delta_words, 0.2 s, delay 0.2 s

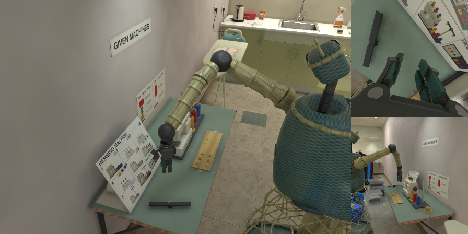R -33 1048 1150, -1 100 0, -18 0 98, 40. Base. Camera 1933, 1 54 84, 100 -2 0

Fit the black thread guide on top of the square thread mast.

R right 16 down 44 near 87 cw 6 B500500500
